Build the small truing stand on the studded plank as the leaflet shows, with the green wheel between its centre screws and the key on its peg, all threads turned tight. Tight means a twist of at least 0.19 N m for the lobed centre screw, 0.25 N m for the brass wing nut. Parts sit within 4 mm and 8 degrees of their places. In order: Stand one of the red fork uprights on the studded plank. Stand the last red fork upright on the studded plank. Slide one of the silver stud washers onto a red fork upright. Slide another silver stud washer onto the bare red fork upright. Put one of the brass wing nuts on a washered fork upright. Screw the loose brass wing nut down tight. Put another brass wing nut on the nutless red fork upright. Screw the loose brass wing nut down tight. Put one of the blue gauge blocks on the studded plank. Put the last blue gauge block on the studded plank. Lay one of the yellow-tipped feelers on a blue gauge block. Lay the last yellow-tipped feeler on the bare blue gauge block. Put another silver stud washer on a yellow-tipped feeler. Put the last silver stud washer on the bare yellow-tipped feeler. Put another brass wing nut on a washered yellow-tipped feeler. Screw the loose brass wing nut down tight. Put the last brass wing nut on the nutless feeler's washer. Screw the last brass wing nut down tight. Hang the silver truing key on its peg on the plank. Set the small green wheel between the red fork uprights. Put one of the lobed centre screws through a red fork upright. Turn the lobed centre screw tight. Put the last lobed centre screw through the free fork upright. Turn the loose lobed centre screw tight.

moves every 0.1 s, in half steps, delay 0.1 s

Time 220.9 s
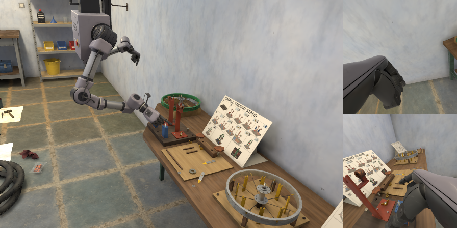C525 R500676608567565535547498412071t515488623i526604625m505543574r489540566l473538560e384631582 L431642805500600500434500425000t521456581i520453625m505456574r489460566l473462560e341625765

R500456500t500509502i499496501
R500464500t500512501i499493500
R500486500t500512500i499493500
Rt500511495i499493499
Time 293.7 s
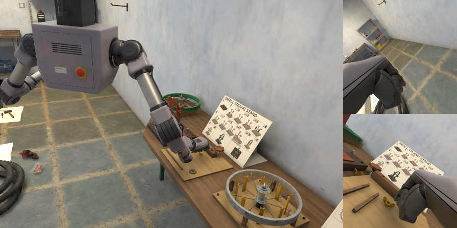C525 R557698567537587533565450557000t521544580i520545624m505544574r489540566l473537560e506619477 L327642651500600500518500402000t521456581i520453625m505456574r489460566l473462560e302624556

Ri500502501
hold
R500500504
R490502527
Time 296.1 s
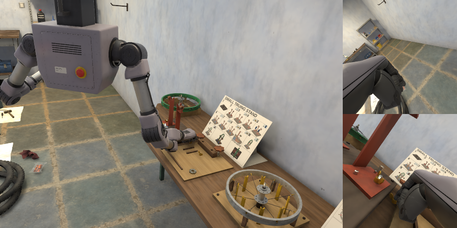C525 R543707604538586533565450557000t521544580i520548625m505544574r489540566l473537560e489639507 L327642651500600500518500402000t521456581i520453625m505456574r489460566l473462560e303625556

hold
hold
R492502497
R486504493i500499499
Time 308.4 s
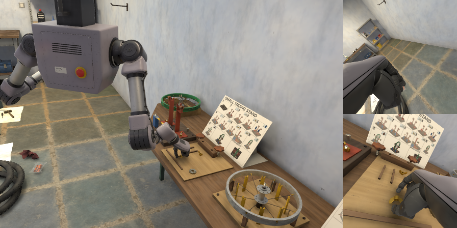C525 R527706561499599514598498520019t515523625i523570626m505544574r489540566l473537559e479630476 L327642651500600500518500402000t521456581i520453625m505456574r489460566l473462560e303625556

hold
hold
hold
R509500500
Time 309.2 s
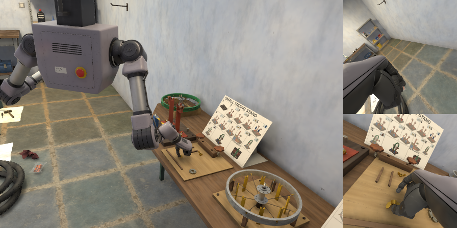C525 R530704562499599514598498520019t515523625i523570626m505544574r489540566l473537559e483629477 L327642651500600500518500402000t521456581i520453625m505456574r489460566l473462560e303625556

R512500508
R513500505
R514500507
R514500507
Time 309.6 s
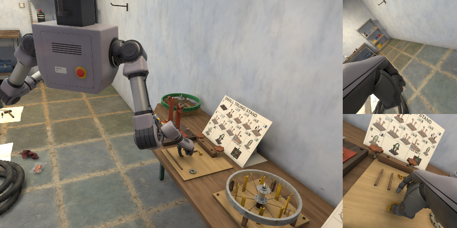C525 R533704563499599514598498520019t515523625i523570626m505544574r489540566l473537559e485629478 L327642651500600500518500402000t521456581i520453625m505456574r489460566l473462560e303625556

R512500508
hold
hold
R500500500
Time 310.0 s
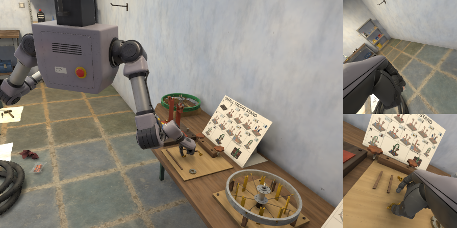C525 R535704564499599514598498520020t515522625i523570626m505544574r489540566l473537559e486629479 L327642651500600500518500402000t521456581i520453625m505456574r489460566l473462560e303625556

R500496500
R495478498
R490460492
R481464478
R477478469
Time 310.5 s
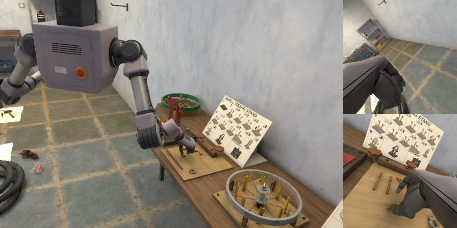C525 R533699563499599514598498520019t515523625i523570626m505544574r489540566l473537559e487627475 L327642652500600500518500402000t521456581i520453625m505456574r489460566l473462560e302625556

R482492475
R491498491
hold
hold
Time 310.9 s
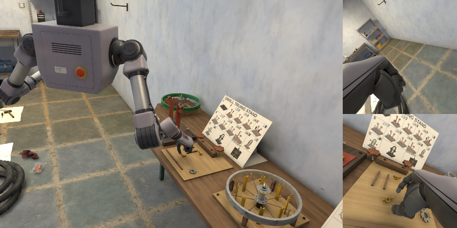C525 R530697559499599514598498520019t515523625i523570626m505544574r489540566l473537559e486625472 L327642651500600500518500402000t521456581i520453625m505456574r489460566l473462560e302625556

hold
Rt500497500i501505501
Rt500486501i502516502
Rt500474501i503526501
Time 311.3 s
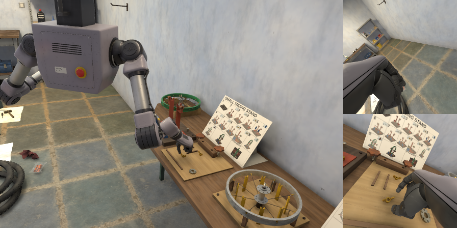C525 R530697559499599514598498520026t515519625i523576627m505544574r489540566l473537559e486625472 L327642651500600500518500402000t521456581i520453625m505456574r489460566l473462560e303625556

Rt500471499i502525499
Rt500478497i502519497
hold
hold
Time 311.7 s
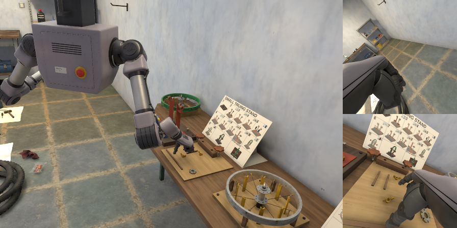C525 R530697559499599514598498520070t515489623i526604625m505544574r489540566l473537559e486625472 L327642651500600500518500402000t521456581i520453625m505456574r489460566l473462560e303625556

hold
R503500501500496500500t500501500i500498500
R503502501498492501500t500505501i499495501
R503504501496490500500t500508502i499492501
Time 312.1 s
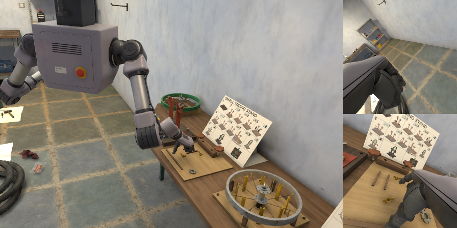C525 R531697559499599513597498522068t515490623i526602625m505544574r489540566l473537559e487625472 L327642651500600500518500402000t521456581i520453625m505456574r489460566l473462560e303625556

R501504502497490499500t500510501i499491500
R502502504497490499500t500511501i499490500
R504502500497490499500t500511496i499490495
R505502502497490499500t500510492i499490491
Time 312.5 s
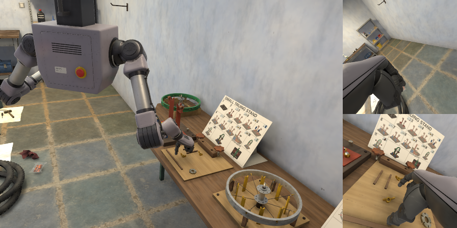C525 R531698559498599511596499528051t515501625i525591625m505544574r489540566l473537559e488624472 L327642651500600500518500402000t521456581i520453625m505456574r489460566l473462560e303625556

R503502501497490499500t500510488i499490487
R502502504497490499500t500509487i499491489
R501504502496490500500t500510491i499490493
R503504503496490502500t500510495i499490497
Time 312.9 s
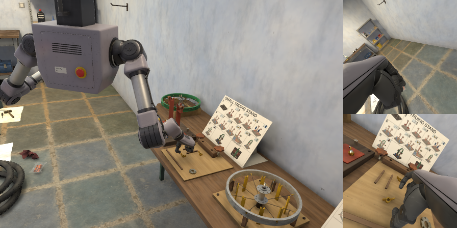C525 R532699560498600508593499536029t515516610i523575611m505544574r489540566l473537559e489624472 L327642651500600500518500402000t521456581i520453625m505456574r489460566l473462560e303625556

R503502503498490501500t500510499i499491499
R503502503497490499500t500510500
R501502502497492499500t500509500i499495500
R501502502497490499500i499495500
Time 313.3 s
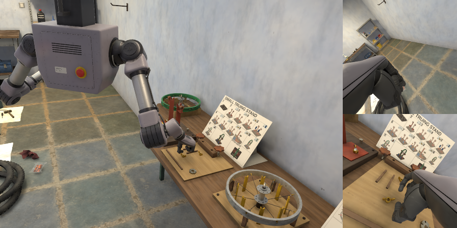C525 R532699560498600506591499542012t515528609i523566610m505544574r489540566l473537559e491623472 L327642651500600500518500402000t521456581i520453625m505456574r489460566l473462560e303625556

R503502501497490499500t501498498i500495498m500500499r500500499
R503502501497490499500t500493500i500499500m500499500r500499500
R502502504497490499500t500497500i500499500m500499500r500499500
R503504503497490499500t500502501i500500501m500500501r500500501
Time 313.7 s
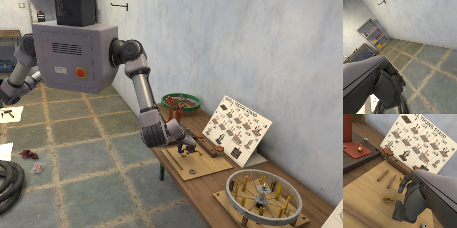C525 R532700560498600504588500548012t516526608i522562609m505543574r489540566l473537559e492623472 L327642651500600500518500402000t521456581i520453625m505456574r489460566l473462560e303625556

R503504501497490499500t500504500m500501500r500501500
R503502501497490499500t500504499i500496499
R503502501497490499500t501509496i499491495m500500497r500500497l500501498
R503502503497492499500t499500500i500501500m500499500r500499500l500500501
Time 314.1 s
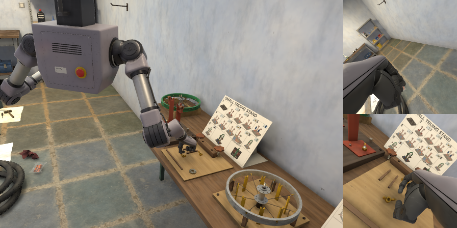C525 R533700561499600502584500555005t516531607i522558608m505544574r489540566l473538559e494622472 L327642651500600500518500402000t521456581i520453625m505456574r489460566l473462560e303625556

R502502504497490499500t499499501m500500501r500500501l500500501
R502502504499490498500t499497502
R501502502499490498500
R502502499
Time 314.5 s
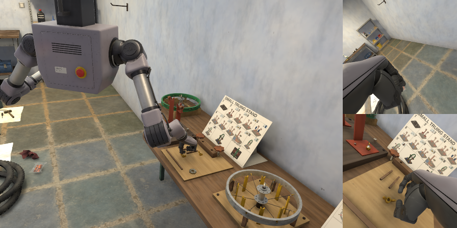C525 R534701561500600501580500560007t515531608i522562609m505544575r489540566l473538560e495622472 L327642651500600500518500402000t521456581i520453625m505456574r489460566l473462560e303625556

hold
hold
hold
R500516500497500499500
R500532500
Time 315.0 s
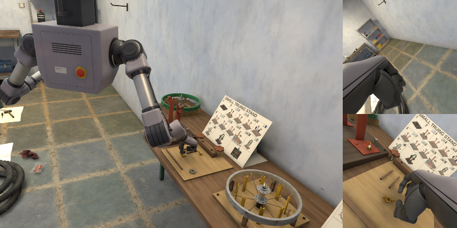C525 R534701561500600500579500561008t515531608i522562609m505544575r489540567l473538560e494622473 L327642651500600500518500402000t521456581i520453625m505456574r489460566l473462560e303625556

R498532501500498500500
R499522498
R502514499
R500510500
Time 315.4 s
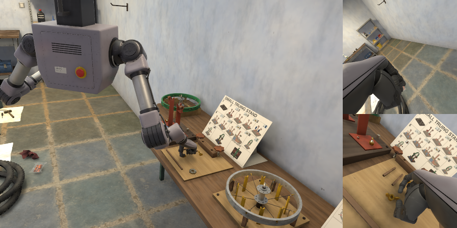C525 R534707561500600500579500562008t515531608i522562609m505544575r489540567l473538560e492625475 L327642651500600500518500402000t521456581i520453625m505456574r489460566l473462560e303625556

hold
hold
hold
Rt501504500i500497500
Rt500506500i499496500
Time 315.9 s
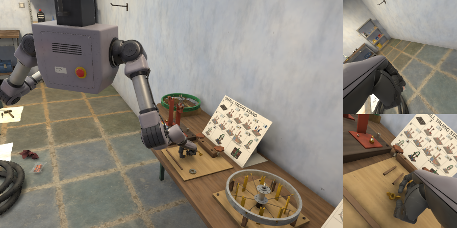C525 R534708561500600500579500562008t515531608i522562609m505544575r489540567l473538560e491625475 L327642651500600500518500402000t521456581i520453625m505456574r489460566l473462560e303625556

Ri499495500
Ri500495500
Rt500502500i499495500
Rt500502500i499495500
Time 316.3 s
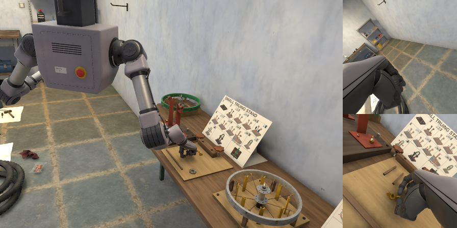C525 R534708561500600500579500562000t515536608i522557609m505544575r489540567l473538560e491625475 L327642651500600500518500402000t521456581i520453625m505456574r489460566l473462560e303625556

Rt500503500i499495500
Rt500504500
R500496500t501501499i500499499
R500488500t501503497i500497497m500500498r500500498l500500498
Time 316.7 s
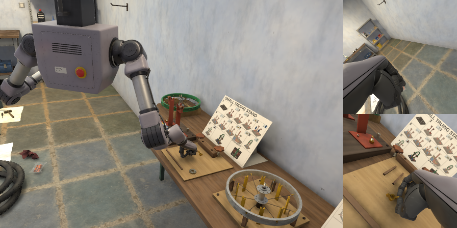C525 R534708561500600500579500562000t515538609i521552610m505544575r489540567l473538560e491625475 L327642651500600500518500402000t521456581i520453625m505456574r489460566l473462560e303625556

R500476500t502506496i500493495m500500497r500500497
R500464500t501507496m500500497l500500497
R500466500t501508497i499493496m500500497r500500497
R500480500m500500497r500500497l500500498
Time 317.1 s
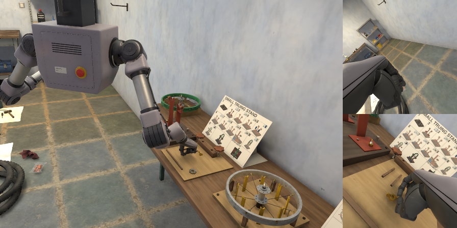C525 R534702561500600500579500562000t515538608i521552609m505544572r489540564l473538557e495622472 L327642651500600500518500402000t521456581i520453625m505456574r489460566l473462560e302625556

Rm500500497l500500498
Rm500500497r500500497l500500498
hold
R493492514500494500500i500492495m500500497r500501497l500501498
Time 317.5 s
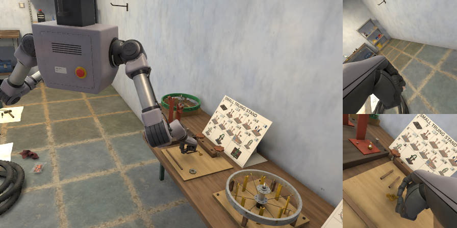C525 R534701561500600500579500562000t515539608i521552609m505544568r489540560l473538555e495622472 L327642651500600500518500402000t521456581i520453625m505456574r489460566l473462560e302625556

R481482535502484499500
R467470562503472501500m500500497r500501498l500501498
R456462577503462501500
R452454588504456500500m500501498r500501498l500501498
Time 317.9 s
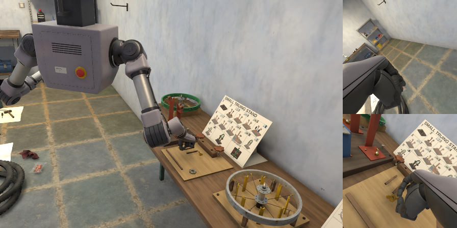C525 R529697570500600501569499572000t514540608i521551609m505544565r488541557l473539553e493625476 L327642651500600500518500402000t521456581i520453625m505456574r489460566l473462560e303625556

R449452591505454502500
R448452592505454502500
R451454591503456503500
R451454591503456503500
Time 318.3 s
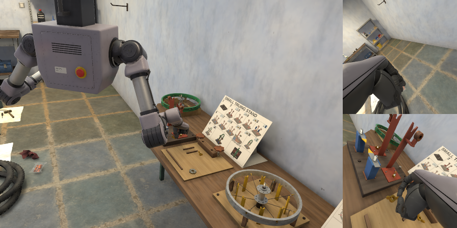C525 R519687588499600504543497590000t514540608i521551609m505545563r488542556l472539551e490632487 L327642651500600500518500402000t521456581i520453625m505456574r489460566l473462560e303625556

R451454591503454503500
R454458583503458503500
R460462571503464503500
R472476550502474504500
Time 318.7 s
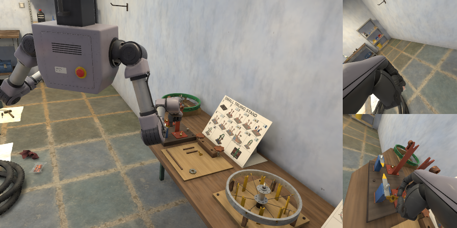C525 R509678606496600505514495599000t514539608i521551609m505545563r488542556l472539551e488638502 L327642652500600500518500402000t521456581i520453625m505456574r489460566l473462560e303625556

R488498523
R497510503
hold
R500502500
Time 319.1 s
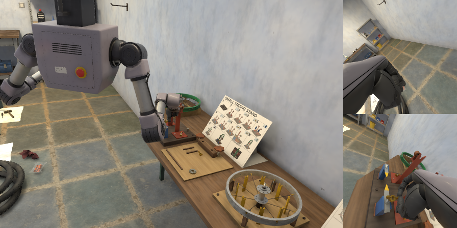C525 R506677610494600505506495600000t514539608i521551609m505545563r488542556l472539551e488639506 L327642651500600500518500402000t521456581i520453625m505456574r489460566l473462560e303625556

hold
hold
R499504503
R499504507
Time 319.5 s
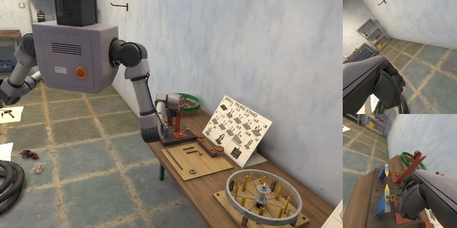C525 R506677611494600505506495600000t514539608i521551609m505545563r488542556l472539551e488639506 L327642651500600500518500402000t521456581i520453625m505456574r489460566l473462560e303625556

Rt503508496m500500499r500501500l500501500
R499500503
hold
hold
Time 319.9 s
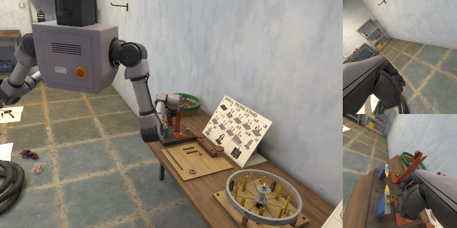C525 R506678612494600505506495600000t514539608i521551609m505545563r488543556l472540551e487639507 L327642651500600500518500402000t521456581i520453625m505456574r489460566l473462560e303625556

R502502499
R501504497
hold
R499502498
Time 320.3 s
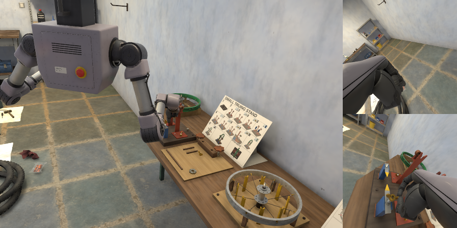C525 R506678611494600505506495600000t515539608i521551609m505545562r488543556l472540551e487639507 L327642651500600500518500402000t521456581i520453625m505456574r489460566l473462560e303625556

R500504500
hold
R500504500
R500506500
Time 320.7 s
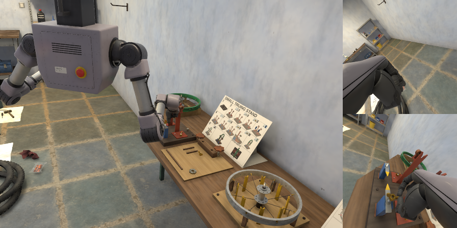C525 R506679611494600505506495600000t515539608i521552609m505545562r488543556l472540551e487639507 L327642651500600500518500402000t521456581i520453625m505456574r489460566l473462560e303625556

R500508500
R499510498
hold
hold
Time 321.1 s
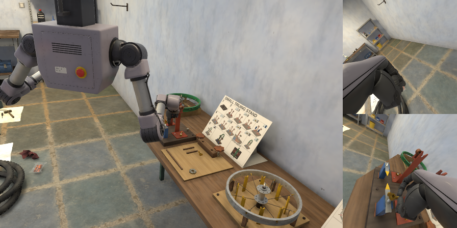C525 R506680611494600506506495600000t515539608i521552609m505545562r488543556l472540551e487639507 L327642652500600500518500402000t521456581i520453625m505456574r489460566l473462560e303625556

hold
R497496499
R497488497
R497488499
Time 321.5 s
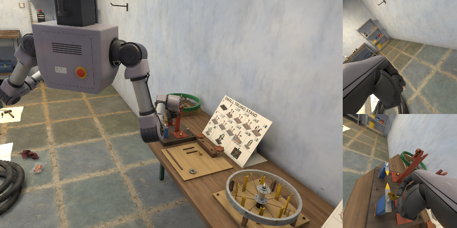C525 R506679611494600505506495600000t515539608i521552609m505545562r488543556l472540551e487639507 L327642651500600500518500402000t521456581i520453625m505456574r489460566l473462560e303625556

hold
hold
hold
R499500498499500489500
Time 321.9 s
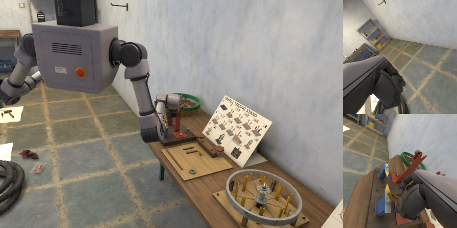C525 R506678611494600505506495600000t515539608i521552609m505545562r488543556l472540551e487639507 L327642651500600500518500402000t521456581i520453625m505456574r489460566l473462560e302625556

R497500499500500480500
R496500500500500476500
R497500499500500476500
R500498500499500483500
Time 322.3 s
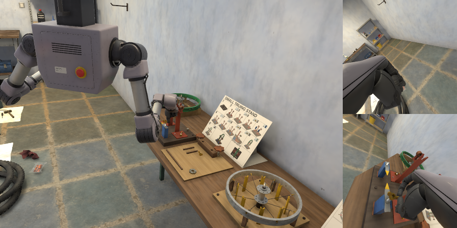C525 R506678611507600505506494600000t515539608i521552609m505545562r488543556l472540551e478642508 L327642651500600500518500402000t521456581i520453625m505456574r489460566l473462560e303625556

hold
hold
hold
R500502500
